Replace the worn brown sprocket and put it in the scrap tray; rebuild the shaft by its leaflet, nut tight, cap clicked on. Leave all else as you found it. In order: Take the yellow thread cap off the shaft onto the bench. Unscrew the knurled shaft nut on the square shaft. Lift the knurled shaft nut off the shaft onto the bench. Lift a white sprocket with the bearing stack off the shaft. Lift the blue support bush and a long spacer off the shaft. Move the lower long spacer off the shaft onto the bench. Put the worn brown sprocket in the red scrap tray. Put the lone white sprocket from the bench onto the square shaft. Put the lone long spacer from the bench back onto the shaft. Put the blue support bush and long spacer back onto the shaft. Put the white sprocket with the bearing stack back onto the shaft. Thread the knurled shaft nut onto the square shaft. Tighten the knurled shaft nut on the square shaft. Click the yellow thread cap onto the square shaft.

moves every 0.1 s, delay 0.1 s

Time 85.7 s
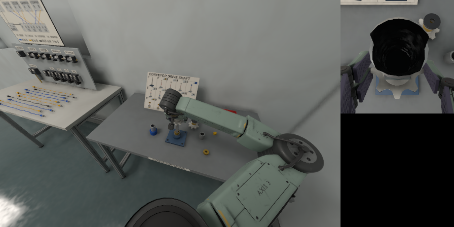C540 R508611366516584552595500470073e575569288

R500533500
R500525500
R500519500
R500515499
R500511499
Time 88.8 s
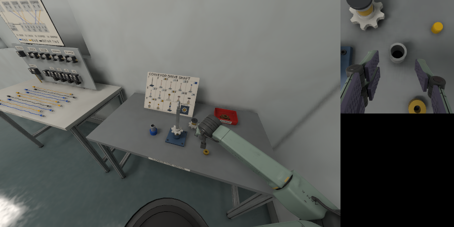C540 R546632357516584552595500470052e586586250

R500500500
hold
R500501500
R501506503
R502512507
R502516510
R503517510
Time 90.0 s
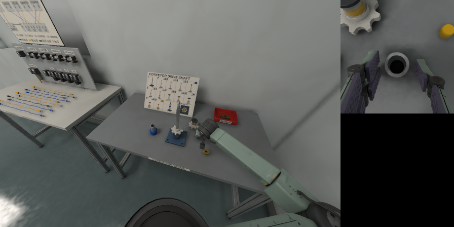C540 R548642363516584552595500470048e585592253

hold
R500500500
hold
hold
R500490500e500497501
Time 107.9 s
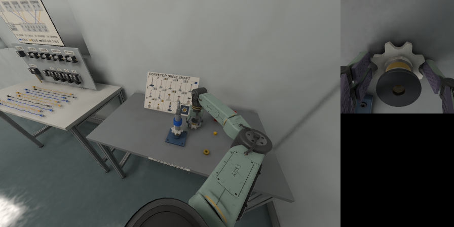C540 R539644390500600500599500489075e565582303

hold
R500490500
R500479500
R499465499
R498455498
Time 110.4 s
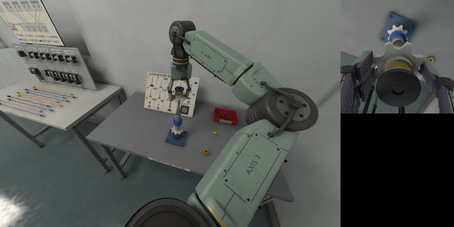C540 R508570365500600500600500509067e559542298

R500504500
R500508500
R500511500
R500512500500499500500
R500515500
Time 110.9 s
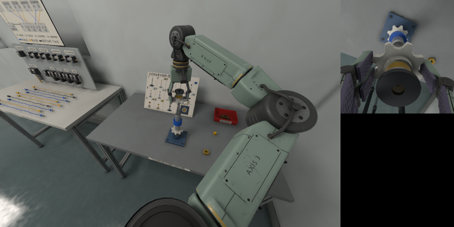C540 R508574365500600500600500510067e560543298

R500517500
R500517500
R500515500
R500513500
R500513500
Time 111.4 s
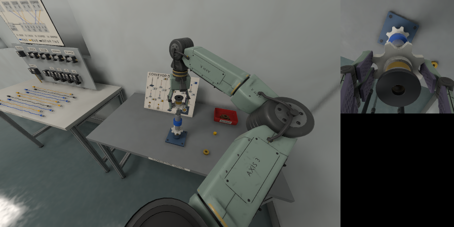C540 R508583365500600500599500510067e562548298

R500515500
R500517500
R500515500
R500512500
R500509499
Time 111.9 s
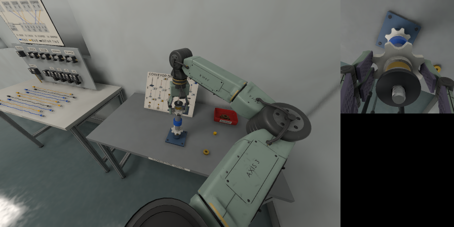C540 R508591365500600500599500510067e564552298

R500507500500500500522
R500503500
hold
hold
hold
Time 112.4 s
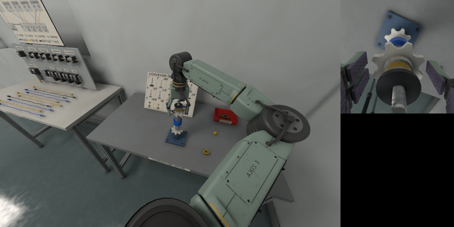C540 R508594365500600500599500510087e564553298

hold
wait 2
R500494500
R500487500
R500476500
R500470498e494481497
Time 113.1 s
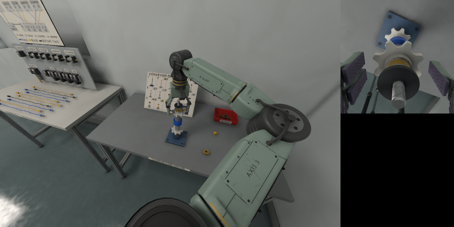C540 R508591365500600500599500510089e564552298

R502471492e498482492
R506479483e506490486
R512496472
R518511465
R523525462
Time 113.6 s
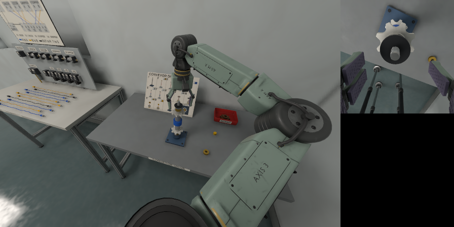C540 R510579360500600501599500510089e566546292

R525533464500499500463e527519462
R526539469e523510457
R527541474e519510459
R529544478e517519465
R529544484499499501500e515527471
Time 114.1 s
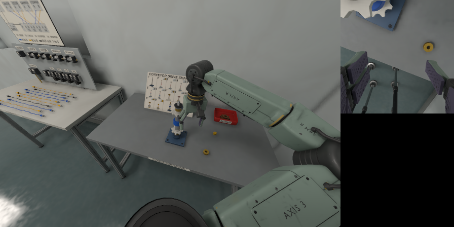C540 R524597341501600501599499511077e579553271

R530546489
R530546492
R529545497
R529545500500499499500
R526541503
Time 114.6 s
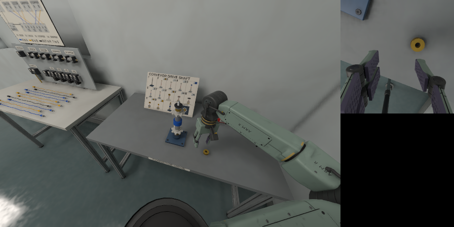C540 R540622335499600500599501512052e585569257

R522536505
R514527505
R508519504
R503510502
hold
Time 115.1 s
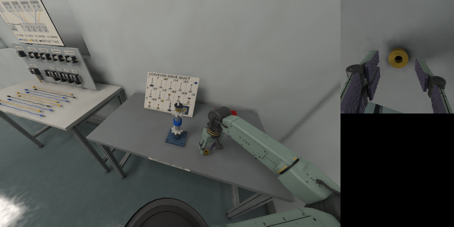C540 R549640337500600500599500513052e586577254

R501500500
hold
R500501500
R500505499
R500509499500500500468
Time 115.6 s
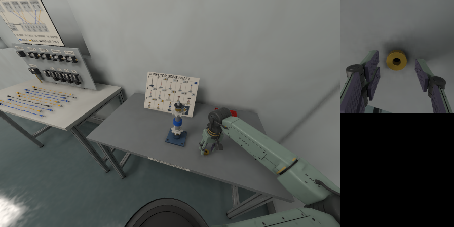C540 R550640337500600500599500513052e586578254

R500510500
R500509500
R500505500
hold
hold
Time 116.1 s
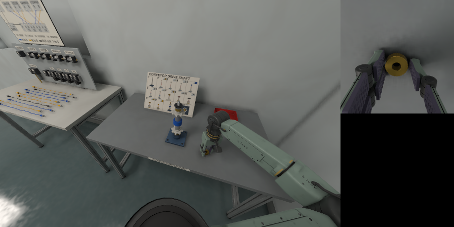C540 R550645337500600500599500513032e586580254

R500490500
R499479500
R496467503
R492459506
R487453509500498500500
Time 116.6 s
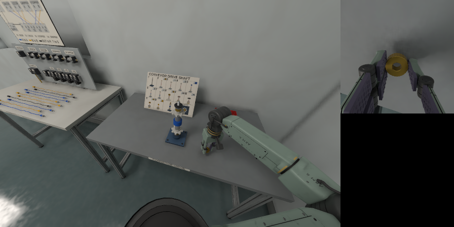C540 R549637338500600501599500513030e586576255

R484450511500495500500
R482449512499493500500
R480448513499491500500
R478449515500489500500
R478450516500488500500
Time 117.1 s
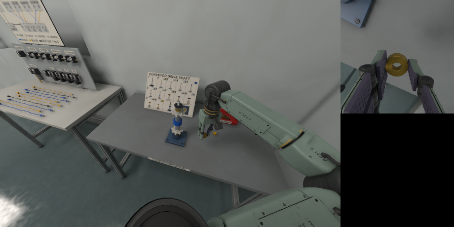C540 R541610343500600500597500523030e583562264

R477451516500489500500
R475452517500489500500
R473455518500491500500
R471456520500493500500
R469461522
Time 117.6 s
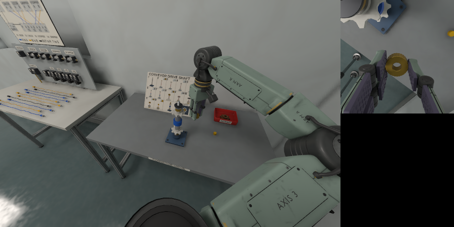C540 R528584352500600500591500542030e574549279

R467468522
R470480520
R474491518
R481500513
R488505508
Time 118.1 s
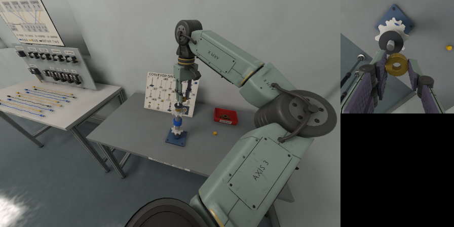C540 R512570363500600499590500544030e561540295

R495504504
hold
R500500500
hold
R500501500
R500504500
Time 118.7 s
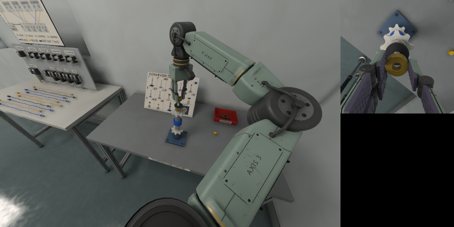C540 R509571365500600500590500544030e559541297

R500507500
R500508500
R500509500
R500508500
R500507500e502501498
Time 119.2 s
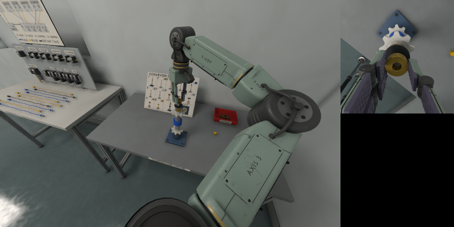C540 R509575365500600500590500544030e560542297

R500506500e502500497
R500505500500502500500
R500503500500515501500
R500502500500530500500
R500502500500544500500
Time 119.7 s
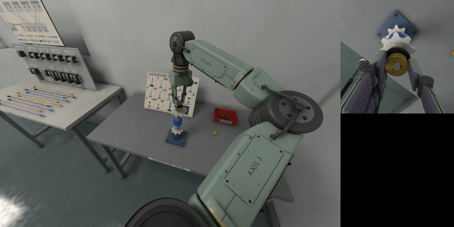C540 R509577365500600500593500536030e560542296

R500502500500553500500
R500502500500556500500e499494497
R500502500500558500500e500498498
R500502500500557500500e501501500
R501502500500558500500e500500499
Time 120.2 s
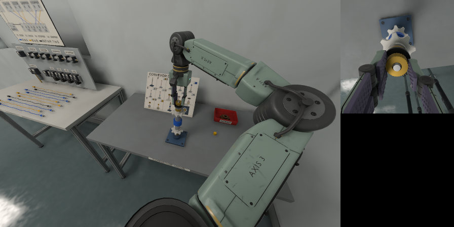C540 R508577365500600500585500447030e560538294

R501502500500557500500e501502500
R501502500500558500500e501500499
R501502500500558500500e501501500
R501502500500558500500e501499498
R501502500500557500500e501501499
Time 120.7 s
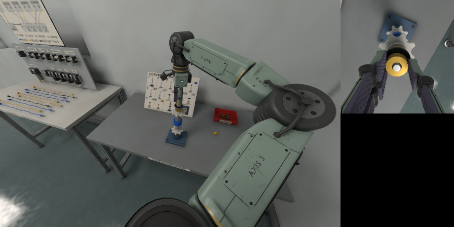C540 R508577365500600500497500400030e559538294

R502501499500556500500e501499498
R502501499500558500500e501502500
R502501499500558500500e500499499
R501501499499558500500e500501500
R501501499499556500500e500499500
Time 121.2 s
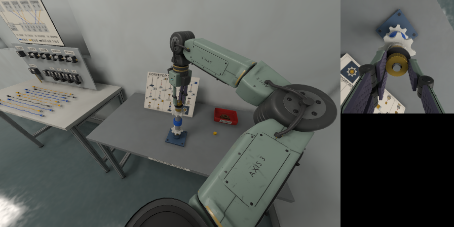C540 R508577366500600501411500454030e560537294

R501501498499556500500e501501500
R501501498499558500500e500499499
R501501498499558500500e500501500
R501501498499557500500e502504501
R501501498499558501500e501502501
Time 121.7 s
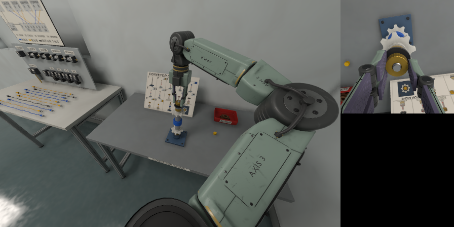C540 R508577366500600501415500553030e559537294

R500501498499557501500e501501500
R500501498499557500500e500500499
R500501498500557500500e499496498
R500501498500557500500e500499499
R500501499499553500500
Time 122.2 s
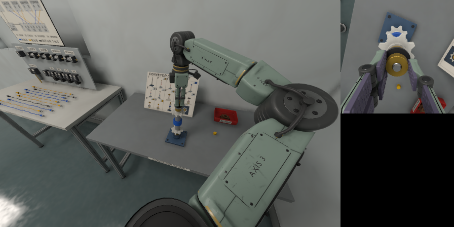C540 R509577366500600500504500600030e559537293

R500501499499534500500
R500500499500513500500
hold
hold
R499501499500492500510
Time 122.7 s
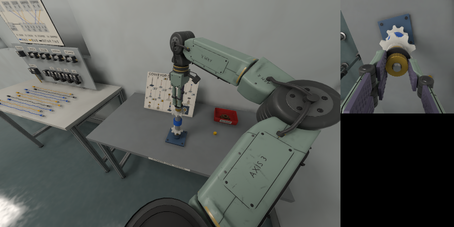C540 R509577365500600500552500585030e559535292

R499500500500482500500
R499500500499466500500
R500500500500452500500e504518510
R500501500500445500500
R500501500500445500500
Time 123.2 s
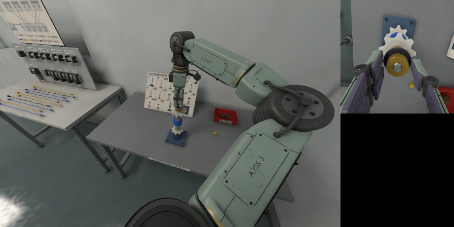C540 R509577365500600500507500600040e560540295

R500500500500443500500
R500500500500444500500
R500500500500445499500e500503502
R499500500500444499500
R500499500500443500500e499496499
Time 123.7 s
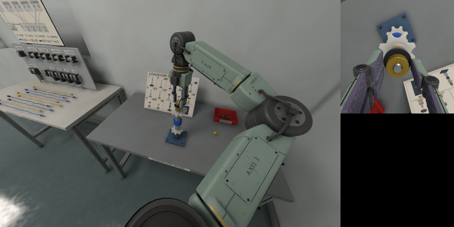C540 R508578365500600500419500558040e561547298

R500501501500443500500
R501500500500444500500e500498499
R500500500500444500500e500498499
R500499500500444500500e500500500
R500500500500445500500e500499499
